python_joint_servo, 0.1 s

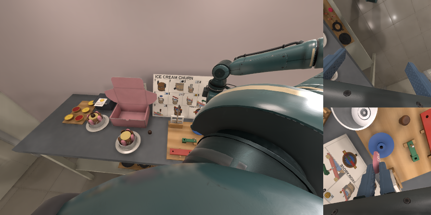R joints 46 122 -70 126 97 -62 -21, 213 -497 186, -1 -1 -100, -45 89 -1, 10. L joints 117 63 -82 129 121 -106 71, 300 230 386, 0 0 -100, 0 100 0, 110. Torso joints 470. Base. Head -43 45. Camera 89 -56 581, 52 -49 -70, -69 -73 0
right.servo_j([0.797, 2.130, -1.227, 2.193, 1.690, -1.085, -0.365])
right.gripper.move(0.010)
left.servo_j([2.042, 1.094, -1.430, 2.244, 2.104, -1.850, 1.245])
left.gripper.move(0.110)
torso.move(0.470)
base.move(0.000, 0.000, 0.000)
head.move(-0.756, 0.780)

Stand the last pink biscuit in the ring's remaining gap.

right.servo_j([0.762, 2.071, -1.143, 2.323, 1.626, -1.108, 0.007])
right.gripper.move(0.007)
